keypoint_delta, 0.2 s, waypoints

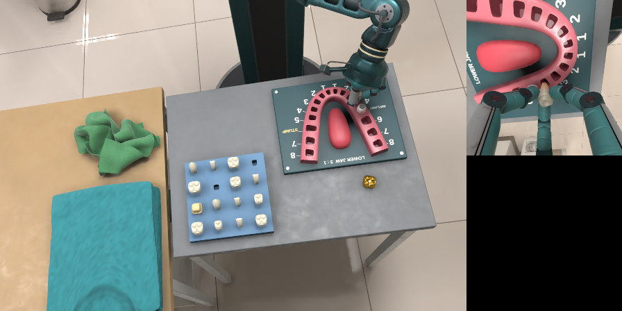R 187 1019 551, -1 100 0, 52 0 86, 16, tips 0 -16 152, 14 8 152, -13 8 152. Base. Camera 1110, -12 92 37, 99 12 0

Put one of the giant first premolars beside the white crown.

R502504498506499515489499490t500507497i489493494m511496495 B500500500
